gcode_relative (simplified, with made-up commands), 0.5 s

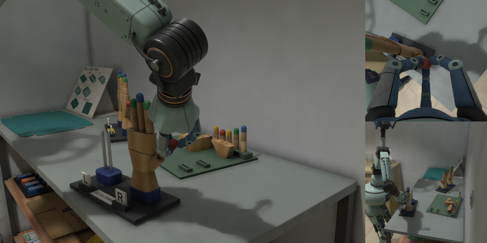R 408 -342 174, 34 54 -77, 6 -83 -56, 16, tips 0 -16 145, 13 8 145, -14 7 145. Base. Camera 24 -882 372, 59 78 -22, 79 -61 -3

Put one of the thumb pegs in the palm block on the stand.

G91 G1 X-0.5 Y6.7 Z-6.2 A0.0 B0.0 C0.0 S13.9
